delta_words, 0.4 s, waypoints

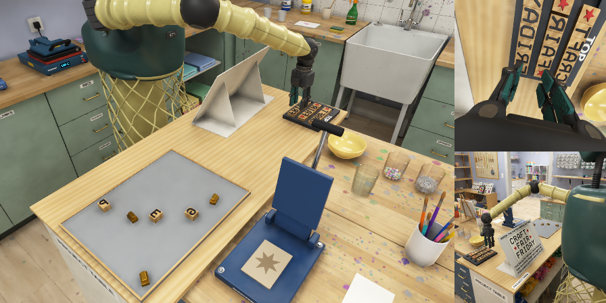R 307 681 1204, 0 100 -1, 72 -1 -69, 38. Base. Camera 770, 0 62 79, 100 0 0

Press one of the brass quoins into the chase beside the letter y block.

R left 78 near 126 cw 4 B500500500
